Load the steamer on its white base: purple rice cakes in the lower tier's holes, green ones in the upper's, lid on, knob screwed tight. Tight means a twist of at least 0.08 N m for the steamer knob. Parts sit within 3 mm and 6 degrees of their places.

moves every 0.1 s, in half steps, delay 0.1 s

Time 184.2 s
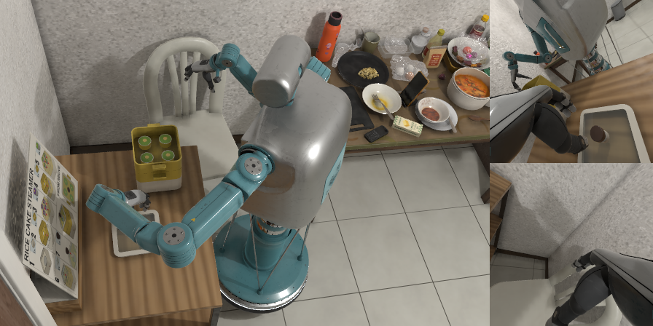C554 R505872604500600500412500547096t515488623i521606624m504606625e578874593 L460874455499600501438500422050t515486624i523420625m506420625e497808398

L498524496499480498500
L499510498499490498500
hold
L501502502
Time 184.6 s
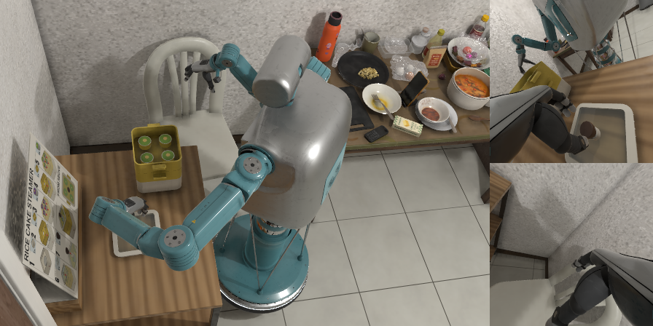C554 R505872604500600500412500547096t515488623i521606624m504606625e578874593 L459879454500600500448500414050t515486624i523420625m506420625e498809398

hold
hold
hold
L500520500t500495500i500505500m500505500
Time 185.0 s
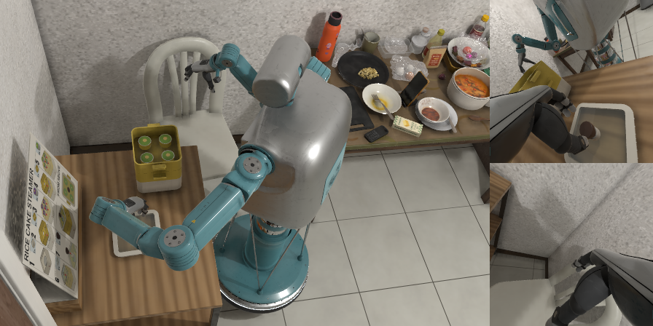C554 R505872604500600500412500547096t515488623i521606624m504606625e578874593 L460879454500600500448500414050t515486624i523420625m506420625e498809398

L500542500
L500546500i500505500m500505500
L500534500t500496500i500505500m500505500
L500522500t500496500i500505500m500505500
